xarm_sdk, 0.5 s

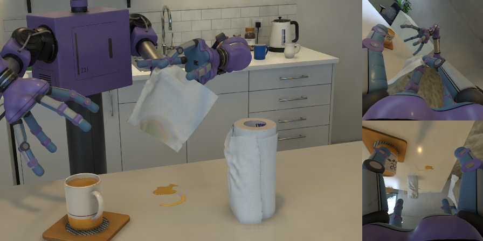R 671 -541 1200, 47 48 -74, -13 87 48, 195, tips 0 -110 179, 110 0 179, 0 109 179, -110 0 179. L 676 -204 1310, -15 -99 -4, -1 -4 100, 0, tips 0 13 183, 115 0 177, 3 -1 180, -116 0 177. Camera 1782 -1286 1633, -67 69 -29, 72 69 -2
right.set_servo_cartesian([670.5, -541.1, 1199.8, 147.1, 28.3, 171.5])
right.set_gripper_position(850)
right.move_thumb(0.0, -110.1, 178.9)
right.move_index(109.6, -0.3, 179.0)
right.move_middle(0.0, 109.3, 179.1)
right.move_ring(-109.8, 0.1, 178.9)
left.set_servo_cartesian([675.5, -203.8, 1310.5, 92.2, -0.2, -8.8])
left.set_gripper_position(0)
left.move_thumb(0.0, 12.7, 182.6)
left.move_index(115.4, 0.1, 177.2)
left.move_middle(3.2, -1.4, 179.7)
left.move_ring(-115.9, -0.2, 177.2)

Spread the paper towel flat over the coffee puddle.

right.set_servo_cartesian([670.6, -541.1, 1199.8, 147.1, 28.3, 171.6])
right.move_index(109.8, -0.5, 178.7)
right.move_middle(0.2, 109.3, 178.6)
right.move_ring(-109.4, 0.1, 179.3)
left.set_servo_cartesian([675.6, -204.0, 1310.9, 92.2, -0.1, -9.0])
left.move_thumb(0.0, -25.0, 155.5)
left.move_index(115.8, 0.1, 176.5)
left.move_middle(-0.2, 43.2, 143.3)
left.move_ring(-116.3, -0.2, 177.2)
